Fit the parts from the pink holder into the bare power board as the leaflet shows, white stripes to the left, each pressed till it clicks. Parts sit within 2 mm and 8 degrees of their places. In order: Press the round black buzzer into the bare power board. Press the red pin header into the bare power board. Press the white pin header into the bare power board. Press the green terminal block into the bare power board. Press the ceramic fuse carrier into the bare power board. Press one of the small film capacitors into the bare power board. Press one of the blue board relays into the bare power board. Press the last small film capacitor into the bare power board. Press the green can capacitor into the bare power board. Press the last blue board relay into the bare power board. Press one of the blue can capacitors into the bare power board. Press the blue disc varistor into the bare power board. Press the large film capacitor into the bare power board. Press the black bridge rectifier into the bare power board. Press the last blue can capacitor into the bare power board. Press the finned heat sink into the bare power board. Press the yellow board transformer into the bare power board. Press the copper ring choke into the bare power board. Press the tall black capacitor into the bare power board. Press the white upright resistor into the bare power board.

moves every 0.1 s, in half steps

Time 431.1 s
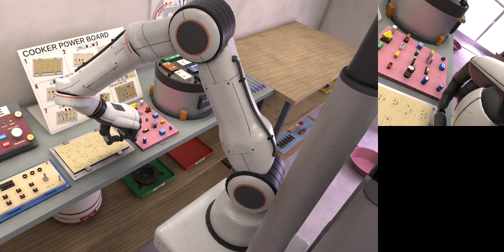C540 R466683439503600504587495550000t524551654i526580657m509564589r485560580l469559573e512555384

R440500454496554505500
R441500452496556505500
R444500456497554503500
R449506460497548503500
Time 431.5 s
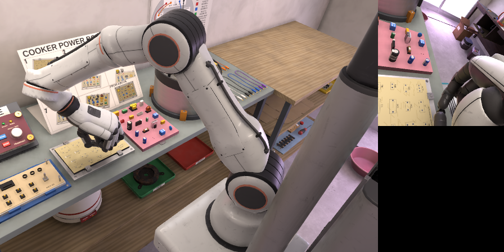C540 R453683429502600502599497511000t524551654i526580657m509564589r485560580l469559573e500564387

R456512464498544506500
R469524475499532504500
R480532484499520504500
R492528493499510504500
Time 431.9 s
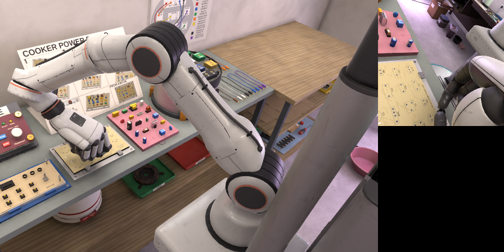C540 R445688423502600502599499486000t524551654i526580657m509564589r485560580l469559573e493571389

R501518498
R502508501
hold
hold
